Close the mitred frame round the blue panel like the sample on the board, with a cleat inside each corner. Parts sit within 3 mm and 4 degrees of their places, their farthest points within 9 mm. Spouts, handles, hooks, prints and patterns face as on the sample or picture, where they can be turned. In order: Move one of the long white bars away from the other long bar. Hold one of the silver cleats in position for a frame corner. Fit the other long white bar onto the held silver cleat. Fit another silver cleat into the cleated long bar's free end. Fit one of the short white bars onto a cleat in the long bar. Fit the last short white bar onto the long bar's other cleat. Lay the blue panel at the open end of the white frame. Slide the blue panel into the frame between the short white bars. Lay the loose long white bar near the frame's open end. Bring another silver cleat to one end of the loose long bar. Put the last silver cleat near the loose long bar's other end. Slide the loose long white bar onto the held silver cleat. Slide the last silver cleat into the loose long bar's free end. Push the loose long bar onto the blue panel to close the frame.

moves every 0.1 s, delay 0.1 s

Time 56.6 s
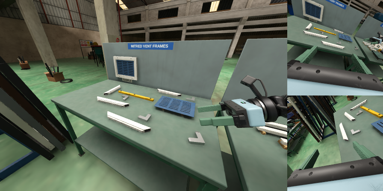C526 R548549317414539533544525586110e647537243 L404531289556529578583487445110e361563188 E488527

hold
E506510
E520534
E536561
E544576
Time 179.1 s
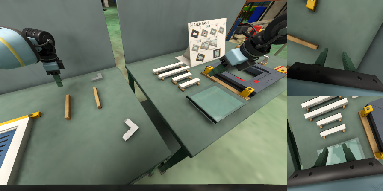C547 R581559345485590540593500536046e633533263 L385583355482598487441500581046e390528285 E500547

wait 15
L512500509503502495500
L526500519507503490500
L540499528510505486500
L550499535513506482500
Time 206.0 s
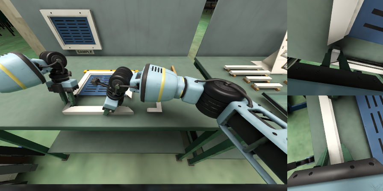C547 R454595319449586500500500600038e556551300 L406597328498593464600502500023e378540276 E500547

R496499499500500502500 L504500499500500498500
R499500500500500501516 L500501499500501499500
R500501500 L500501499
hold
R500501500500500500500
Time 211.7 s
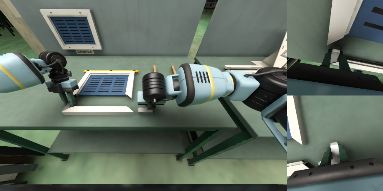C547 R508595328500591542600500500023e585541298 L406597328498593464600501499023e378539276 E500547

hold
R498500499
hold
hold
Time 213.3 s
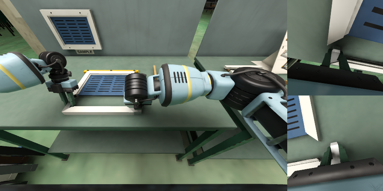C547 R494595328500591542600500500023e571543301 L406597328498593464600501499023e378539276 E500547

R500499500
hold
R500500500500500501500
R499501499500502503500 L500500499500499500500
R497501499500503504500 L500500499500497499500
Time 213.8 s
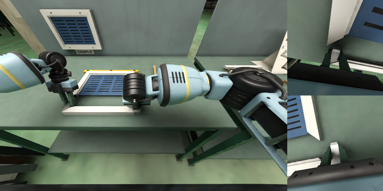C547 R493595328499591542600501501023e571543301 L406597328498593464600501499023e378539276 E500547

R492500499500502503500 L502500499500497499500
R486499499 L504500500500498499500
R483499499 L507500501500498499500
R484499499 L509500501
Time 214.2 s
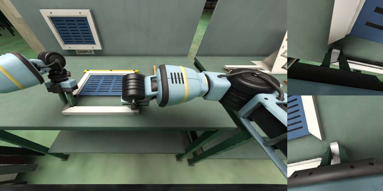C547 R491595328498591542600503498023e569544301 L406597328499593464600501501023e378540275 E500547

R485499499 L509500501
R483499499 L511500501
R483498498 L511500501
R485498498 L510500501
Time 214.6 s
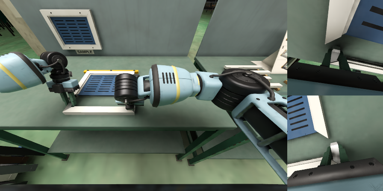C547 R486595328498591542600503498023e564544301 L408597328499593464600502501023e378540276 E500547

hold
L509499501
hold
hold
R486498502500498502500 L500500503500499498500
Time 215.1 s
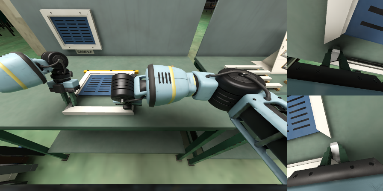C547 R485595328499591542600502497023e562544301 L408597328498593464600502501023e379540276 E500547

R483499505500497500500 L492500505500501498500
R486499506 L490501505500502498500
R492499506500499500500 L492501506
R496499506 L496501507
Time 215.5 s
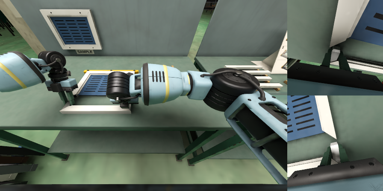C547 R481595330499591542600501500023e559543301 L404597329499593463600501499023e379540276 E500547

R498499506 L498501507500501500500
L499501505
R500499501
hold
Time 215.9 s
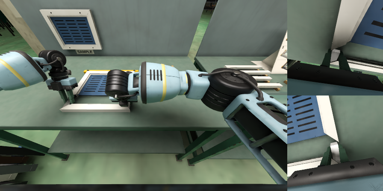C547 R480595332499591541600501500023e557543301 L403597332499593463600500499023e380540278 E500547

hold
R501500501 L500500501
R501500502501500500510 L500501502501499501510
hold
L499501501500500500500
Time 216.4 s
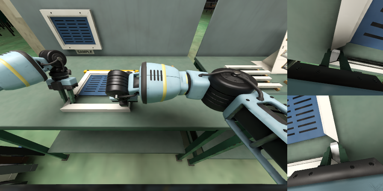C547 R480595332499591542600501500029e557543301 L403597332499593464600501499033e381540278 E500547

hold
Re499496500 L500498500
R500494500 L501488499
R500487499 L500479498502500500500
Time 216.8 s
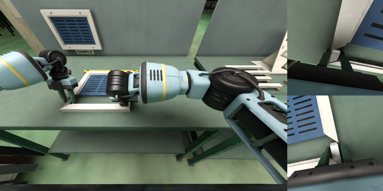C547 R480595333500591542600501500033e557543301 L403597332499593464600501499033e381540278 E500547

R500485494499500500500 L500482492509500500500
R499486489498500500500 L501490486516500500500
R496490479497500500500 L502496481520500500500
R495496471497500500467 L503499480522500500467
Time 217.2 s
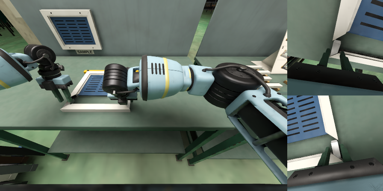C547 R480589329499591540600501500033e557540301 L404590328499598480600501499033e374537271 E500547

R496500468496500500500 L503500480523500499500
R496501470496500500500 L503500480522500499500
R496504477497500500500 L503501480522500500500
R498508485497500500500 L503502482520501500500
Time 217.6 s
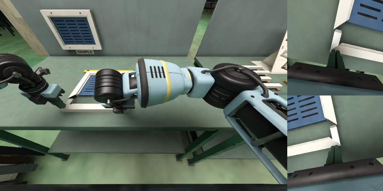C547 R478589316499593536600501500000e556540301 L405590320499599514600501500000e361538251 E500547

R499511493 L503506487515501499500
R500514499 L502512493509500499500
R500515502 L501518499504500500500
R500512503 L500518502
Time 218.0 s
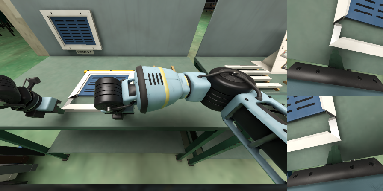C547 R478594313499594534600501500000e555543301 L406594315500594534600501499000e356540237 E500547

R500507502 L500512502
hold
hold
hold
hold
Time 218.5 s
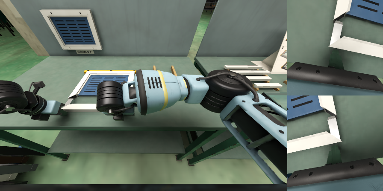C547 R478597314499594534600501500000e555545300 L406598315500594534600501499000e357541237 E500547

R500500503 L500499503
R500499507 L500498505500500499500
R500499509 L500498507
R500500508 L500499508
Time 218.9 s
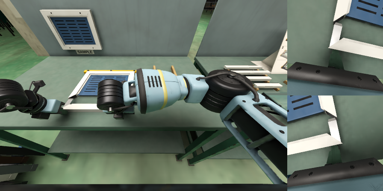C547 R478597316499594534600501500000e555544300 L406598317500594534600500499000e357541238 E500547

R500500511 L500500511
R500500514 L500500514
R501500516501500499500 L500500516e503497512
R501500516 L500500515
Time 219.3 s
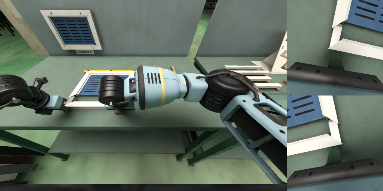C547 R478596321499594534600501500000e555544300 L406598322500594534600500499000e358541241 E500547

R500500515 L500499515501500500500
R500500515 L500500515
R501500515501500500500 L500500515501500500500
R501500516 L500499515
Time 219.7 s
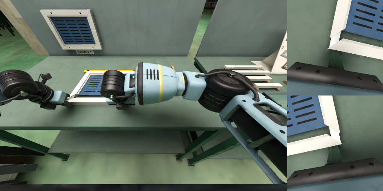C547 R478596327500594534600500500000e555544300 L406597328500594534600500499000e359540246 E500547

R501500515501501500500 L500499514501501500500
R500500513 L500500513
R500500512 L500500513
R500500512 L500500512501500500500
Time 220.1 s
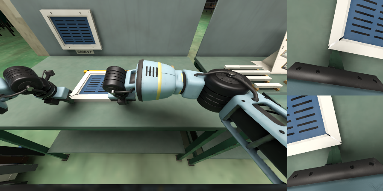C547 R478596333500594535600500499000e554544300 L406597334501594535600500498000e361540250 E500547

R501499511501500500500 L500499511
R502499514502501500500 L501498512502500500500
R503501514 L501499512
L500500512503500500500
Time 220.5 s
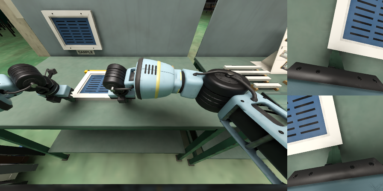C546 R477596335500594534600500500000e553544302 L406597337501594535600500498000e362541254 E500547

R503502514503501500500
hold
R503501513 L500500511
R502500505502501500500 L500498504502500500500
R501496497501501500500 L499494496501500500500
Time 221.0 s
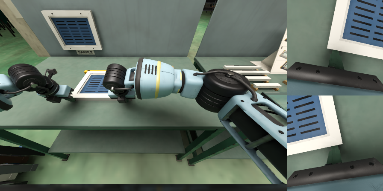C546 R478596335500594534600500500000e553544301 L406597336501594535600500498000e362541254 E500547

R500484492500500500500 L499483490500500500500
R501469487e502480501 L498469487
R510460486 L488460487
R522460488500500500540 L476460488500500500540e492489481
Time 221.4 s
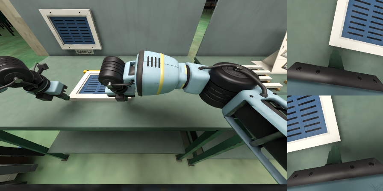C547 R478586330500594534600500500000e554539300 L405587331501594535600500498000e361539249 E500547

R534463490500500500540 L466464490500500500540e492491477
R540467489500500499540 L461468490500500500540e493496477
R535474490499500499540 L467476491500500500540e495499482
R524482493499500500540 L477483494500500500540e498499489
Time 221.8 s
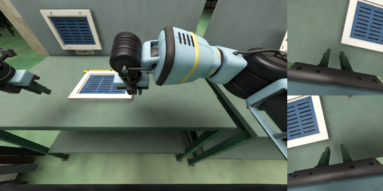C547 R493571325500594535600500500040e567531300 L390572327501594535600500498038e357536240 E500547

R513492497500500500529 L488491498500500500532e499499495
R504498500 L496498500e500499499
hold
hold
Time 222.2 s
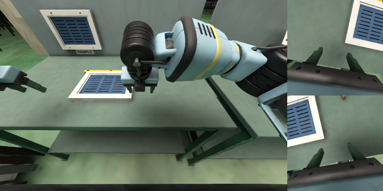C547 R498567324500594535600500500077e574528300 L386568326501594535600500498077e357535237 E500547

hold
hold
hold
hold
